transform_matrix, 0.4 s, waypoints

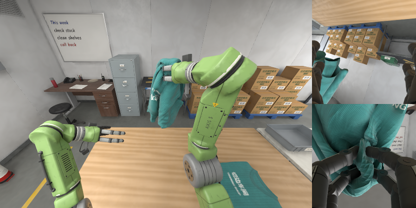R 566 -60 1541, 91 33 -26, -34 94 0, 3, tips 19 -10 145, 18 8 143, -18 9 144, -18 -10 145. L 509 227 1228, 52 -62 -59, 57 77 -30, 126, tips 18 74 147, 18 -74 147, -18 -74 147, -18 74 147. Base. Head 0 33. Camera 123 1 1669, 84 0 -55, 0 -100 0
right matrix: -0.242 -0.340 0.909 0.566 -0.090 0.940 0.328 -0.060 -0.966 -0.003 -0.258 1.541; gripper: 0.003; thumb: 0.019 -0.010 0.145; index: 0.018 0.008 0.143; middle: -0.018 0.009 0.144; ring: -0.018 -0.010 0.145
left matrix: -0.638 0.565 0.523 0.509 0.174 0.767 -0.617 0.227 -0.750 -0.303 -0.588 1.228; gripper: 0.126; thumb: 0.018 0.074 0.147; index: 0.018 -0.074 0.147; middle: -0.018 -0.074 0.147; ring: -0.018 0.074 0.147
base: 0.000 0.000 0.000
head: 0.000 0.575

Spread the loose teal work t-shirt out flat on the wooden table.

right matrix: -0.242 -0.340 0.909 0.566 -0.090 0.940 0.328 -0.060 -0.966 -0.003 -0.258 1.527; gripper: 0.000; thumb: 0.019 0.012 0.132; index: 0.018 -0.022 0.125; middle: -0.018 -0.022 0.125; ring: -0.018 0.023 0.124
left matrix: -0.416 0.750 0.514 0.509 0.337 0.652 -0.679 0.210 -0.845 -0.109 -0.524 1.254
head: 0.000 0.576
